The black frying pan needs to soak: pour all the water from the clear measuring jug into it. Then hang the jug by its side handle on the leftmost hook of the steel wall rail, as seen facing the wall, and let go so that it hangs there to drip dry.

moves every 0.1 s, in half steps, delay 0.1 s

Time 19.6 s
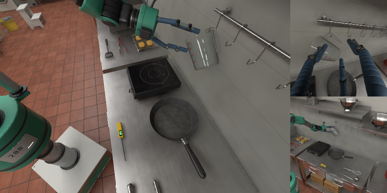C554 R534568366594530485516422440095e368472336

R467490505500502502533
R488496503
R498498500500500500500
hold
hold
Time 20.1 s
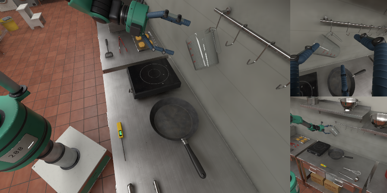C554 R530566367594530485516421440128e365470336

hold
R498498500
hold
hold
hold
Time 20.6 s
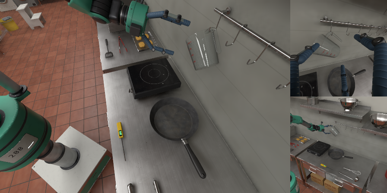C554 R530566367594530485516422440128e365470336

hold
hold
hold
hold
hold
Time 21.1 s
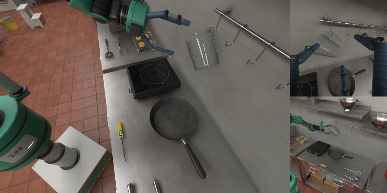C554 R530566367594530485516422440128e365470336

hold
hold
hold
